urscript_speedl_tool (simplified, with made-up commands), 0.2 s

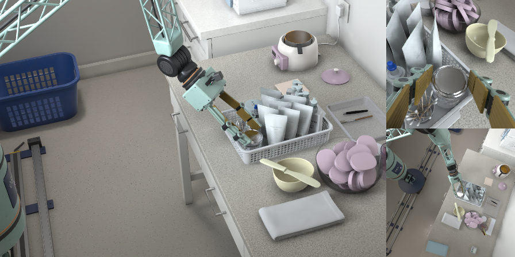R 99 1239 1564, 68 65 -34, -44 0 -90, 73. Camera 2098, -4 61 79, 100 7 0

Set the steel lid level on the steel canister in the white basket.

speedl(in_tool([0.006, -0.002, 0.011, 0.00, 0.00, 0.00]), a=5)
rq_move(168)
